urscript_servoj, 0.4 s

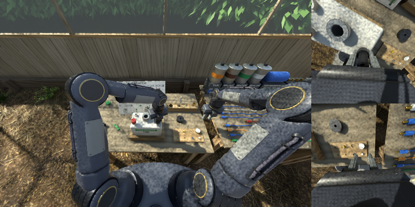R joints 12 25 -5 100 -22 51 -3, 444 -350 197, 0 0 -100, 1 -100 0, 29. L joints -23 44 13 98 -32 55 75, 423 -16 196, 0 0 -100, 33 -94 0, 36. Torso joints 507. Base. Head 0 49. Camera 51 -2 798, 66 0 -75, 0 -100 0
servoj([0.2129, 0.4315, -0.0843, 1.7500, -0.3926, 0.8940, -0.0567]) # right
rq_move(187) # right
servoj([-0.4087, 0.7706, 0.2239, 1.7029, -0.5513, 0.9623, 1.3056]) # left
rq_move(172) # left
set_torso([0.507])
set_base([0.000, 0.000, 0.0000])
set_head([-0.0002, 0.8515])

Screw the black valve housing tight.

servoj([-0.2643, 0.8043, 0.4237, 1.7047, -0.6985, 1.0230, 0.4947]) # left
rq_move(254) # left
set_base([0.000, 0.000, 0.0002])
